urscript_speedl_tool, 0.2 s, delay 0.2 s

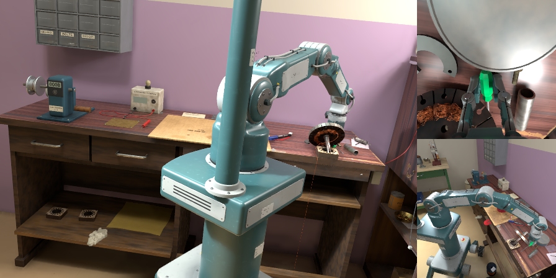R 549 423 1402, -1 100 1, 99 1 10, 14. Base. Camera 435, 3 31 95, 100 -9 0

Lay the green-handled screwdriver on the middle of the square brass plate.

speedl(in_tool([-0.004, 0.018, -0.020, -0.02, 0.03, -0.37]), a=5)
rq_move(254)
set_base([0.000, 0.000, 0.00])
